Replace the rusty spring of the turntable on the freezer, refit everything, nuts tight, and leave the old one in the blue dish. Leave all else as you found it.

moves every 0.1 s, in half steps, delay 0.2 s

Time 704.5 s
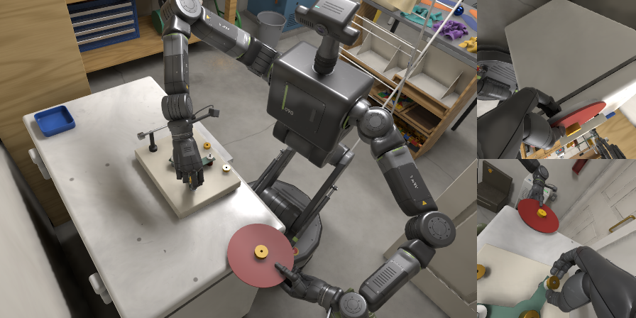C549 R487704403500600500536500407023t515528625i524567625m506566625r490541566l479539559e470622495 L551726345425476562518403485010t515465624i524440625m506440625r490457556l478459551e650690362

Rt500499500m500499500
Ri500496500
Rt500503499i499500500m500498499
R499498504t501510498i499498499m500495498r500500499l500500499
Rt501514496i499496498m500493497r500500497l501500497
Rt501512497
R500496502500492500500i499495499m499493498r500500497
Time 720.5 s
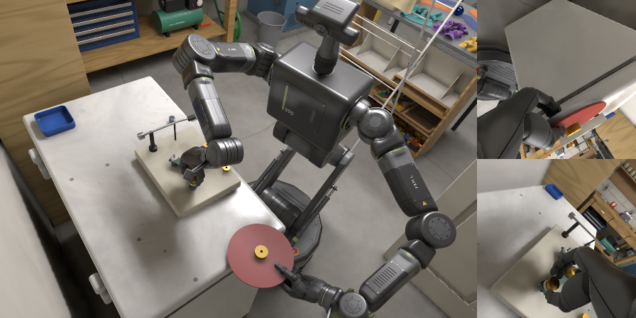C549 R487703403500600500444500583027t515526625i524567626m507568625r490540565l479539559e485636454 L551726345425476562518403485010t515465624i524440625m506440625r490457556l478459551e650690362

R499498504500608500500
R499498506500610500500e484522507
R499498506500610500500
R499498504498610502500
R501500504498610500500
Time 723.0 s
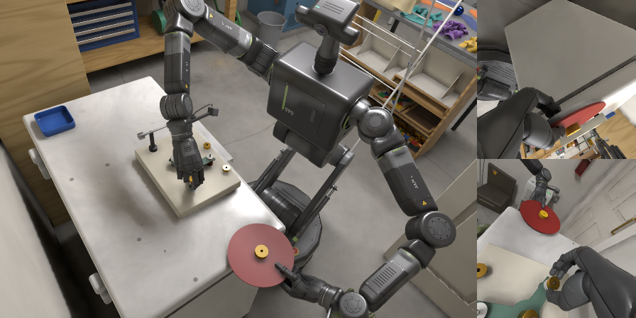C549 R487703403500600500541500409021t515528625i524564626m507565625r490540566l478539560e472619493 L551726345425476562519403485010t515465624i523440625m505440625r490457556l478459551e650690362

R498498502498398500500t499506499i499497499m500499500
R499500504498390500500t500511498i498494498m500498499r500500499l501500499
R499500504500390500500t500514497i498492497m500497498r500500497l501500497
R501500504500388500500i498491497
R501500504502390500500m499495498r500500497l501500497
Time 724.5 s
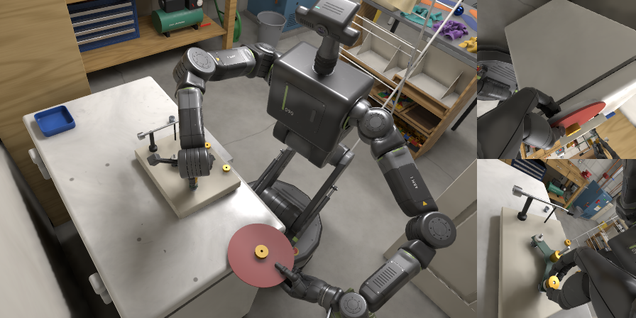C549 R487703403500600500495500600016t515530625i524561626m506562625r490541558l479540553e484641452 L551726345425476562519403485010t515465624i523440625m505440625r490457556l478459551e650690362

R499500504500390500500t502513496i499492497r499502499
R499498504500390500500i499491497l500501500
R499498504500390500500
R499498504500390500500t501513497e468476560
R499500504500392500500e458494568
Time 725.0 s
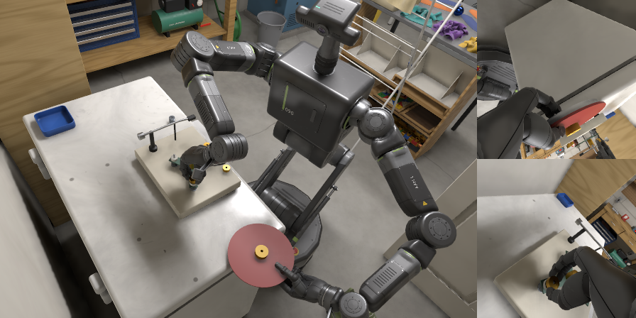C549 R487703403500600500414500551016t516530625i524562626m506562625r490543556l478542551e480633460 L551726345425476562518403485010t515465624i524440625m505440625r490457556l478459551e650690362

R500500502500392500500
R500500502500390500500
R500498502500390500500
R499500504500390500500
R499500504498392500500e466528587
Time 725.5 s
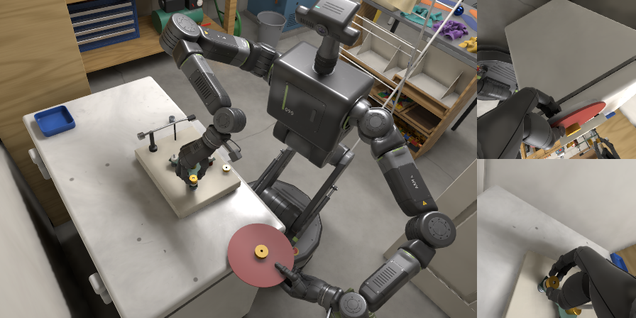C549 R487703403500600500415500447016t516531625i524562626m506562625r490543556l478542551e467633484 L551726346425476562518403485010t515465624i524440625m505440625r490457556l478459551e650690362

R500500502498402500500
R500500502498412498500
R500498502498430498500
R500498502498462500500
Rt501510497
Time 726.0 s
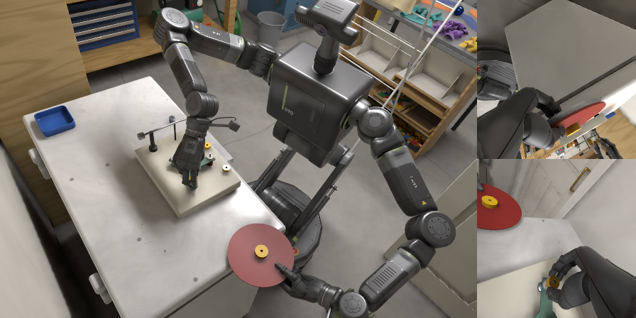C549 R487703403500600500481500402016t515531625i524562626m506562625r490543556l478542551e461639499 L551726346425476562518403485010t515465624i524440625m505440625r490457556l478459551e650690362

Rt501508498i498492498m500498499 Li494531482
hold
Ri498493498
Rt501509498
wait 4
Rt501510497i499492497
Rm500497499
Rt501511497
hold
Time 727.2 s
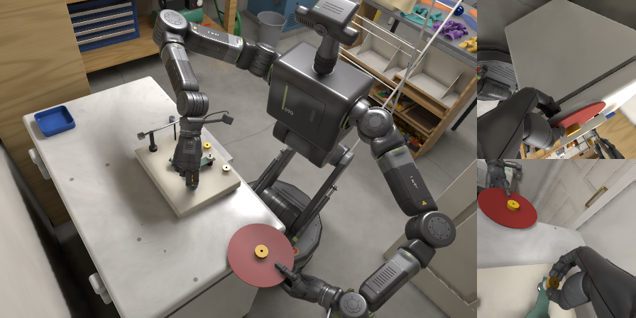C549 R487703403500600500497500400016t515530625i524562626m506562625r490543556l478542551e460641501 L551726345425476562518403485010t515465624i523440625m505440625r490457556l478459551e650690362

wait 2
R500498502500506500500t501508498i499494498m500498499
R499498504500518500500t500503500i499498500m500499500
R501498504500542500500t500499500i500501500m500501500 Lm500525486
R501498504500566500500t500499500i500501500m500501500
R502498502500588500500t501498500i500501500m500502500
R500498502500604500500t501498500i500502500m500502500e532462423
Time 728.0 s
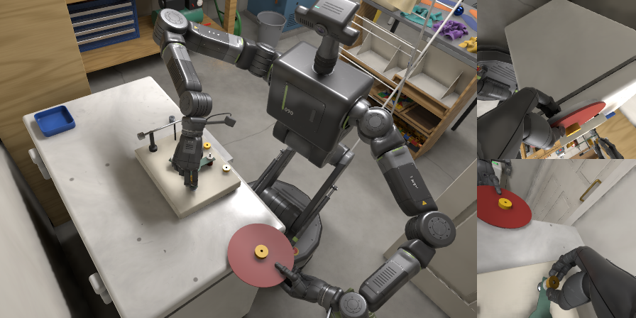C549 R487703403500600500483500401018t515530625i524563626m506563625r490543556l478542551e461639499 L551726345425476562518403485010t515465624i523440625m505440625r490457556l478459551e650690362

R500498502500610500500t501496500i500504500m500504500
R500496502500612502500t500497500i500503500m500503500 Lt506455472
R500498502500612500500t500499500i499502500m500501500r500499502l500500502
R499498504500610500500r500498506l501498505e552492407
R501498504502610500500m501500500r500499504l501496505
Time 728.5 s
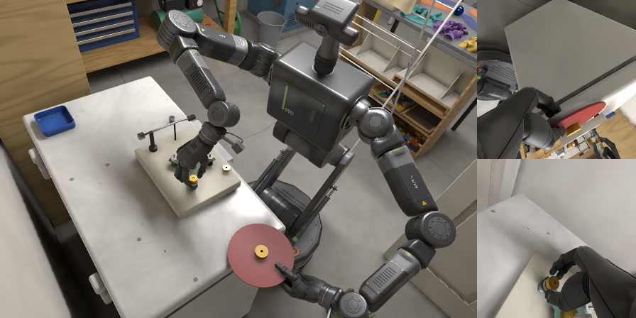C549 R487703403500600500413500451027t516525625i525567626m506567625r490543556l478542551e469632481 L551726345425476562518403485010t515465624i523440625m505440625r490457556l478459551e650690362

R501498504502612500500m500501500r500497504l501498505
R502500502500612500500r500498504l500500503
R502498502500610500500l500500503e536524443
R501498504500610500500e538514449
R501498504500612500500r500501502
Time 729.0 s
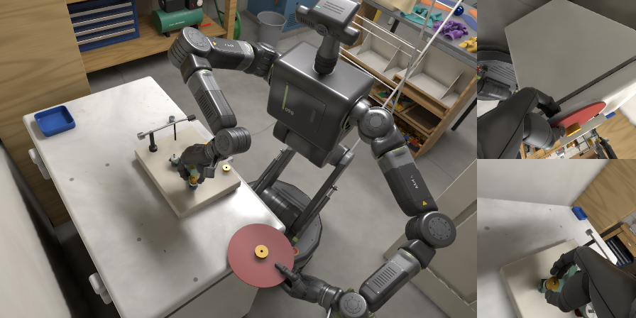C549 R487703403500600500411500546027t516526625i524567626m506568625r490539562l478539557e480633461 L551726345425476562518403485010t515465624i523440625m505440625r490457556l478459551e650690362

R500496502500610500500
R499498504500608500500e502532482
R499498504498610500500
R499498504498610500500
R499500504500608500500
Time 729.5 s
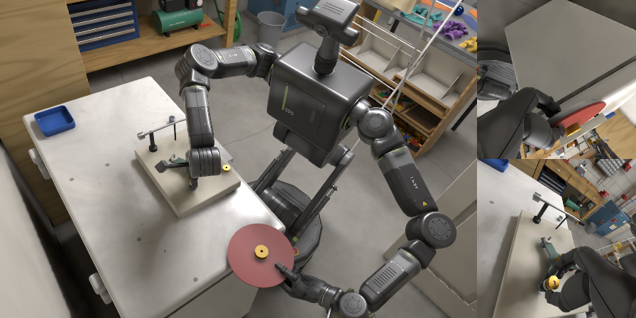C549 R487703403500600500491500600027t516526625i524567626m506568625r490540566l478539559e485640452 L551726345425476562518403485010t515465624i523440625m505440625r490457556l478459551e650690362

R499498504500610500500
R499498504500610500500
R501496504498610500500
R501496504498610500500
R501496504498612500500
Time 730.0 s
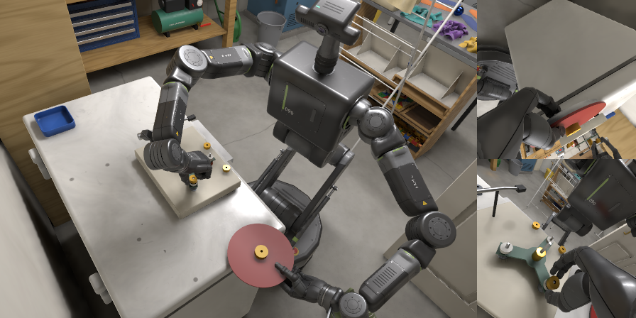C549 R487703403500600501584500555027t516526625i524567626m506568625r490540566l478539559e474643463 L551726345425476562518403485010t515465624i523440625m505440625r490457556l478459551e650690362

R501498504500610500500e465468590
R501496504500610502500
R501496504498610502500
R501498504498610502500
R501498504498610502500
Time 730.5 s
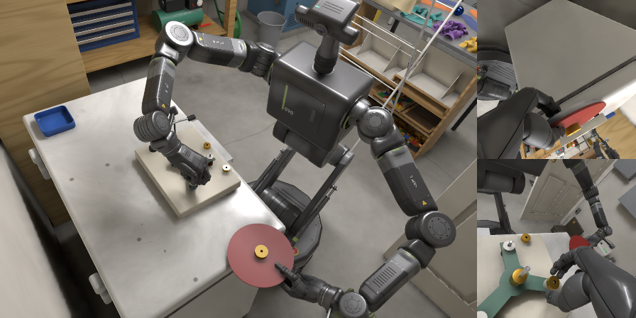C549 R487703403500600501591501459027t516526625i524567626m506568625r490540566l478539559e465635486 L551726345425476562518403485010t515465624i523440625m505440625r490457556l478459551e650690362

R503498503498602500500
R501496504498566500500
hold
hold
hold
